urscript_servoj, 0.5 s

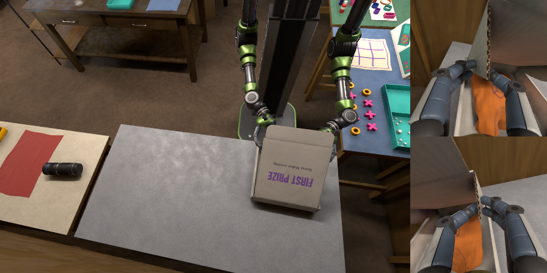R joints -10 -11 90 104 -29 -6, 595 -104 997, 99 -3 -16, -5 -99 -12, 0, tips 0 -5 143, 12 11 146, -12 12 146. L joints 6 -3 79 95 -55 0, 625 147 968, 96 -17 -21, -14 -98 15, 11, tips 0 13 145, 12 -11 145, -12 -18 147. Torso joints 757. Base. Camera 1068 -213 1943, -45 -15 -88, -15 98 -9
servoj([-0.1770, -0.1921, 1.5790, 1.8118, -0.5047, -0.1064]) # right
rq_move(255) # right
set_thumb([0.000, -0.005, 0.143]) # right
set_index([0.012, 0.011, 0.146]) # right
set_middle([-0.012, 0.012, 0.146]) # right
servoj([0.0976, -0.0533, 1.3819, 1.6618, -0.9652, -0.0013]) # left
rq_move(234) # left
set_thumb([0.000, 0.013, 0.145]) # left
set_index([0.012, -0.011, 0.145]) # left
set_middle([-0.012, -0.018, 0.147]) # left
set_torso([0.757])
set_base([0.000, 0.000, 0.0000])

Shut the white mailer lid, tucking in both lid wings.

servoj([-0.1909, -0.1545, 1.2957, 2.3422, -0.6947, -0.7808]) # right
set_thumb([0.000, -0.002, 0.142]) # right
set_index([0.012, 0.002, 0.143]) # right
set_middle([-0.012, 0.007, 0.144]) # right
servoj([0.1257, 0.0059, 1.0955, 1.8835, -1.1104, -0.4315]) # left
rq_move(242) # left
set_index([0.012, -0.003, 0.142]) # left
